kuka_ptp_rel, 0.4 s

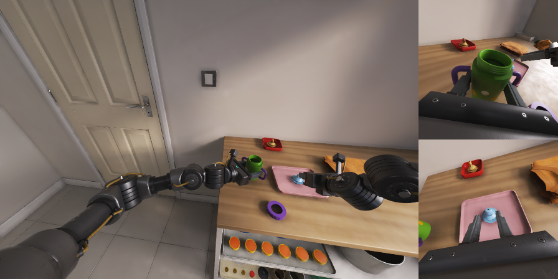R joints 104 58 -113 127 -49 -48 -35, 580 -338 83, 79 0 -61, 0 -100 0, 33. L joints 60 16 -75 98 -12 -30 -114, 603 -127 79, 56 -79 -26, -82 -57 0, 64. Torso joints 629. Base. Camera 138 11 524, 83 11 -55, 13 -99 0

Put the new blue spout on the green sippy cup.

R: PTP_REL {A1 -0.68, A2 -0.36, A3 -0.57, A4 -1.44, A5 2.24, A6 0.05, A7 -1.93}
R: GRIP(30.7)
L: PTP_REL {A1 0.07, A2 0.00, A3 0.04, A4 0.04, A5 -0.10, A6 -0.04, A7 0.10}
L: GRIP(49.9)
